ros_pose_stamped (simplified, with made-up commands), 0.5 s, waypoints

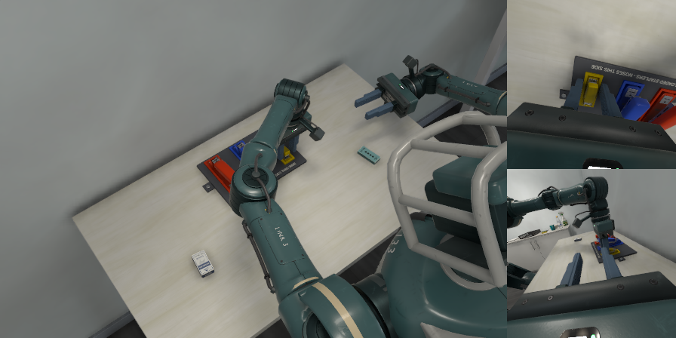R 528 -211 127, 1 100 0, 100 -1 1, 35. L 569 -11 35, 0 1 -100, -13 99 1, 32. Base. Camera -129 454 1124, 51 -27 -81, -48 -88 -1
right_pose: {position: {x: 0.5284, y: -0.2113, z: 0.1273}, orientation: {x: -0.502, y: -0.500, z: -0.504, w: 0.494}}
right_gripper: {position: 0.0354}
left_pose: {position: {x: 0.5694, y: -0.0113, z: 0.0351}, orientation: {x: -0.067, y: 0.998, z: 0.007, w: 0.001}}
left_gripper: {position: 0.0321}
base: {forward: 0.0000, left: 0.0000, turn_left: 0.000}

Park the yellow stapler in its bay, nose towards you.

right_pose: {position: {x: 0.5287, y: -0.2110, z: 0.1275}, orientation: {x: -0.502, y: -0.505, z: -0.503, w: 0.489}}
left_pose: {position: {x: 0.5693, y: -0.0108, z: 0.0738}, orientation: {x: -0.072, y: 0.997, z: 0.007, w: 0.001}}
base: {forward: 0.0000, left: 0.0001, turn_left: 0.000}
